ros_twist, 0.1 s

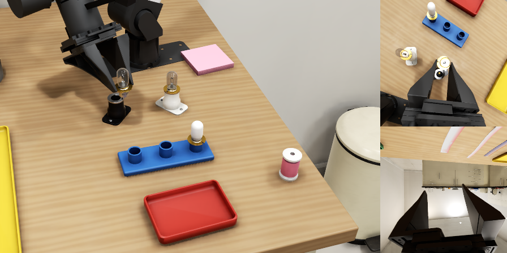R 281 -300 128, 84 2 -55, -14 98 -17, 75. L 225 195 80, 57 14 -81, 22 -98 -2, 27. Camera 907 -44 572, -69 37 -63, 45 89 3

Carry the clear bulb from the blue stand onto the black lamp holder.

right_twist: {linear: {x: 0.000, y: 0.000, z: 0.000}, angular: {x: 0.00, y: 0.00, z: 0.00}}
right_gripper: {position: 0.075}
left_twist: {linear: {x: -0.074, y: -0.011, z: -0.043}, angular: {x: -0.03, y: -0.02, z: -0.05}}
left_gripper: {position: 0.026}
